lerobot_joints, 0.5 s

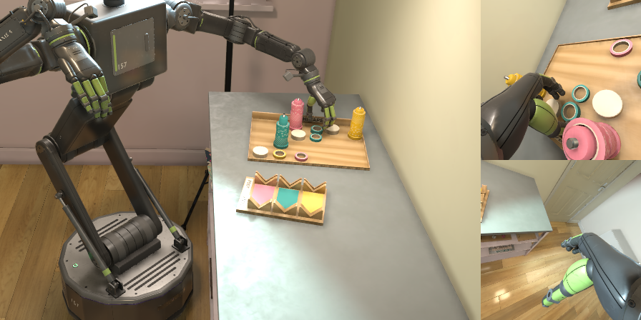R joints 117 81 -71 117 93 -98 36, 374 -360 413, 0 0 -100, 100 0 0, 96, tips 15 -12 123, 21 106 124, 4 106 125, -13 107 122, -28 104 102. L joints 4 67 -6 89 69 -50 -3, 467 501 50, 1 0 -100, -100 6 -1, 52, tips 15 -13 125, 24 -80 125, 7 -80 125, -10 -41 66, -22 -39 60. Torso joints 410. Base. Camera 1393 -1064 1081, -52 65 -56, 75 65 5
{"right_j1.pos": 116.7, "right_j2.pos": 80.8, "right_j3.pos": -71.3, "right_j4.pos": 116.9, "right_j5.pos": 92.5, "right_j6.pos": -98.3, "right_j7.pos": 36.1, "right_grip.pos": 100, "right_thumb_x.pos": 14.9, "right_thumb_y.pos": -12.0, "right_thumb_z.pos": 123.1, "right_index_x.pos": 21.1, "right_index_y.pos": 105.6, "right_index_z.pos": 124.2, "right_middle_x.pos": 3.9, "right_middle_y.pos": 106.3, "right_middle_z.pos": 125.3, "right_ring_x.pos": -12.6, "right_ring_y.pos": 106.7, "right_ring_z.pos": 121.6, "right_little_x.pos": -28.1, "right_little_y.pos": 104.4, "right_little_z.pos": 102.2, "left_j1.pos": 3.7, "left_j2.pos": 66.8, "left_j3.pos": -5.9, "left_j4.pos": 88.7, "left_j5.pos": 68.7, "left_j6.pos": -50.0, "left_j7.pos": -2.9, "left_grip.pos": 54, "left_thumb_x.pos": 15.2, "left_thumb_y.pos": -13.1, "left_thumb_z.pos": 124.6, "left_index_x.pos": 23.6, "left_index_y.pos": -80.1, "left_index_z.pos": 125.5, "left_middle_x.pos": 6.5, "left_middle_y.pos": -80.2, "left_middle_z.pos": 125.3, "left_ring_x.pos": -10.1, "left_ring_y.pos": -40.6, "left_ring_z.pos": 65.9, "left_little_x.pos": -21.6, "left_little_y.pos": -38.7, "left_little_z.pos": 59.7, "t1.pos": 410.5, "forward.pos": 0.0, "left.pos": 0.0, "turn_left.pos": 0.0}

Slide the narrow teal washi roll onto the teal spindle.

{"right_j1.pos": 116.7, "right_j2.pos": 80.8, "right_j3.pos": -71.3, "right_j4.pos": 116.9, "right_j5.pos": 92.5, "right_j6.pos": -98.3, "right_j7.pos": 36.1, "right_grip.pos": 100, "right_thumb_x.pos": 14.9, "right_thumb_y.pos": -12.0, "right_thumb_z.pos": 123.1, "right_index_x.pos": 21.1, "right_index_y.pos": 105.6, "right_index_z.pos": 124.2, "right_middle_x.pos": 3.9, "right_middle_y.pos": 106.3, "right_middle_z.pos": 125.3, "right_ring_x.pos": -12.6, "right_ring_y.pos": 106.7, "right_ring_z.pos": 121.6, "right_little_x.pos": -28.2, "right_little_y.pos": 104.3, "right_little_z.pos": 102.2, "left_j1.pos": 4.1, "left_j2.pos": 64.1, "left_j3.pos": -7.6, "left_j4.pos": 86.0, "left_j5.pos": 67.5, "left_j6.pos": -47.8, "left_j7.pos": -5.0, "left_grip.pos": 38, "left_thumb_x.pos": 15.2, "left_thumb_y.pos": -21.1, "left_thumb_z.pos": 124.6, "left_index_x.pos": 23.6, "left_index_y.pos": -72.1, "left_index_z.pos": 125.5, "left_middle_x.pos": 6.5, "left_middle_y.pos": -75.2, "left_middle_z.pos": 125.3, "left_ring_x.pos": -10.2, "left_ring_y.pos": -40.6, "left_ring_z.pos": 65.4, "left_little_x.pos": -20.9, "left_little_y.pos": -39.2, "left_little_z.pos": 59.7, "t1.pos": 410.5, "forward.pos": 0.0, "left.pos": 0.0, "turn_left.pos": 0.0}
